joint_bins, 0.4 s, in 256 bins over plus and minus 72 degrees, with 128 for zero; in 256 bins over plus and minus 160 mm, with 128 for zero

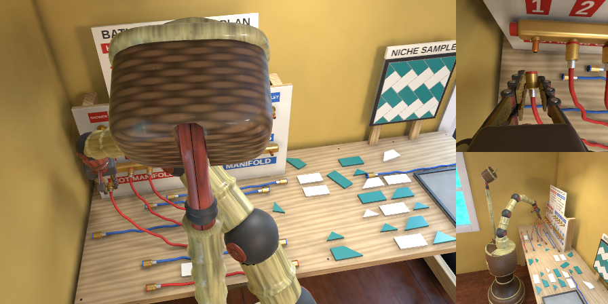R joints -31 29 11 79 -19 44 49, 716 335 169, 39 -3 -92, -10 -99 -1, 22. Torso joints 173. Base. Camera -318 268 1057, 73 -27 -62, -37 -93 -3

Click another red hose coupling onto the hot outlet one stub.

128 131 127 123 126 133 137 0 128 128 128 128
